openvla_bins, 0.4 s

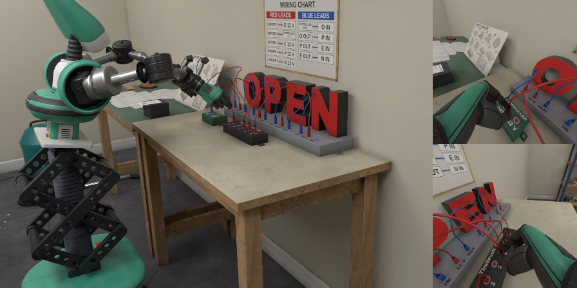R 51 -164 1902, 60 54 58, 54 26 -80, 1, tips 15 36 123, 16 58 125, 6 45 63, -10 43 56, -22 42 51. L -54 -225 2114, 72 66 21, 3 28 -96, 0, tips 16 -37 124, 16 -59 125, 7 -45 63, -10 -43 56, -22 -42 51. Base. Camera 578, -6 -95 -31

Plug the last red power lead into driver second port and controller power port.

131 133 132 130 130 123 0 128 128 128 128 128 128 128 128 128 128 128 128 128 128 128 132 134 130 130 128 122 0 128 128 128 128 128 128 128 128 128 128 128 128 128 128 128 128 128 128
